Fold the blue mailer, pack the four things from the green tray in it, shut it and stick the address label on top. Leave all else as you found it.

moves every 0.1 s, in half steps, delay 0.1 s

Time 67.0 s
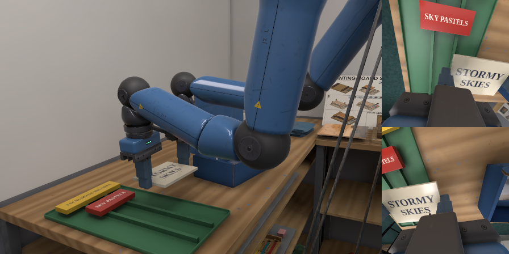C512 R495578471496600494555508583000e573525458 L472578437504600506555493583000e530538385

R578484586498506501500 L577484603504508499500
R578490586498506501500 L579490602504508499500
R580496585498506501500 L580494604503508497500
R580498587498506501500 L580496606503508497500
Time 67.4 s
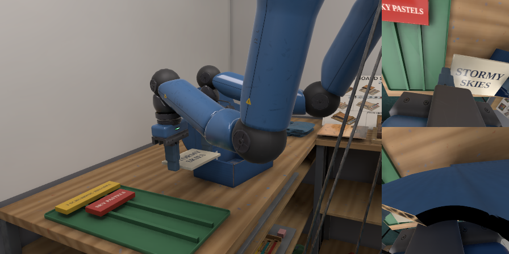C512 R515575494495600494560508580000e589532465 L491575461505600505560493580000e530537393

R579500589500506500500 L580498606504508499500
R579502589500506500500 L580500606504508499500
R580502587498506501500 L580500606505508496500
R577500584498506501500 L579498602505508496500
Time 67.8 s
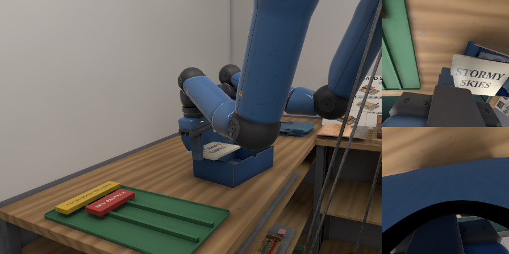C512 R531575512495600494563508577000e595534468 L505576480505600505563493577000e531534402

R571500577498506501500 L575498595504506499500
R554500560 L559498575504504499500
R536500536500502500500 L541496552503504497500
R515498514500502500500 L522496528
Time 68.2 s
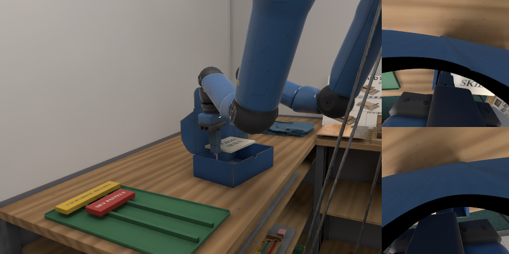C512 R545576528495600494566508575000e600534472 L519576497505600505566493575000e532530416

R502498499
hold
hold
hold
